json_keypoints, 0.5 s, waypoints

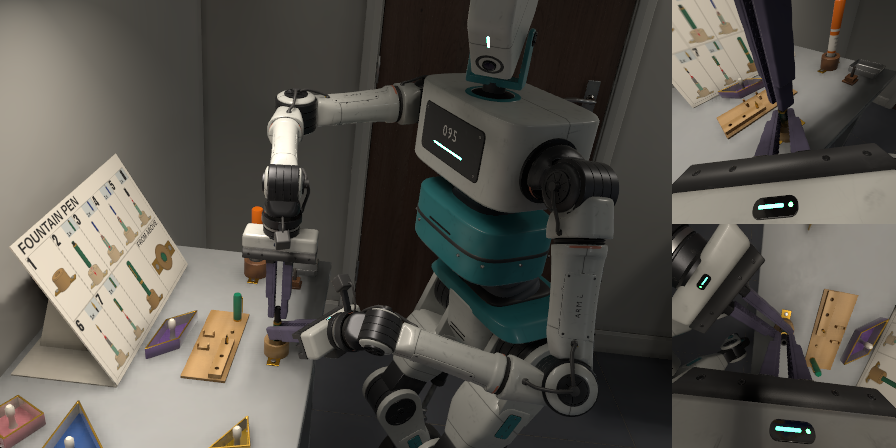R 473 16 98, 0 0 -100, 90 -43 0, 12. L 472 19 53, 41 -78 -47, -89 -46 0, 15. Camera 779 943 782, -36 -82 -45, -93 37 7
{"right": {"points": [472.7, 16.1, 218.4, 458.5, 22.7, 98.4, 487.5, 9.0, 98.5]}, "left": {"points": [423.1, 112.6, 109.3, 456.6, 10.6, 52.9, 487.3, 26.6, 52.9]}}

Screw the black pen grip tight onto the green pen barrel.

{"right": {"points": [472.9, 16.4, 218.5, 472.7, 29.9, 98.5, 474.6, 2.8, 98.5]}, "left": {"points": [422.9, 112.1, 109.1, 462.7, 13.4, 52.6, 480.6, 22.7, 52.6]}}
